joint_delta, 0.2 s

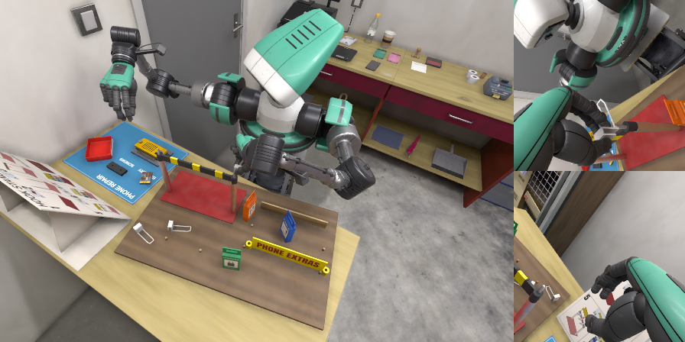R joints 152 102 -85 118 106 -85 4, 381 -385 321, 33 11 -94, 89 31 34, 30, tips 14 25 124, 24 69 125, 6 70 125, -10 40 66, -22 39 59. L joints 110 14 -59 69 136 -111 -102, 429 -28 287, 2 -45 -89, 99 11 -3, 8, tips 15 -33 124, 24 -56 126, 6 -57 125, -10 -43 56, -22 -42 51. Torso joints 186. Base. Camera 869 113 808, -64 -14 -75, -30 95 8

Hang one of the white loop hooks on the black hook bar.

R504495505497502495503499t500500500i500499500m500500499r500500500l500500500 L528434453467522524465492t501488496i498507497m500506497r500500500l501501501 T497 B500500500
